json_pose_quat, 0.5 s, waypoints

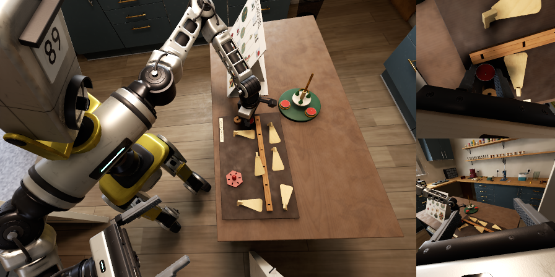R 332 -23 412, 32 94 -7, 94 -31 14, 110. L 216 452 29, 6 1 -100, 16 -99 0, 37. Base. Camera 440 45 793, -37 27 -89, 78 61 -14
{"right": {"position": [0.332, -0.023, 0.412], "rotation": [0.355, -0.562, -0.468, -0.582], "gripper": 0.110}, "left": {"position": [0.216, 0.452, 0.029], "rotation": [0.000, -0.996, -0.080, -0.029], "gripper": 0.037}, "base": [0.000, 0.000, 0.000]}

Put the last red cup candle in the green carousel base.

{"left": {"position": [0.227, 0.480, 0.076], "rotation": [0.011, -0.981, -0.191, -0.041], "gripper": 0.033}}
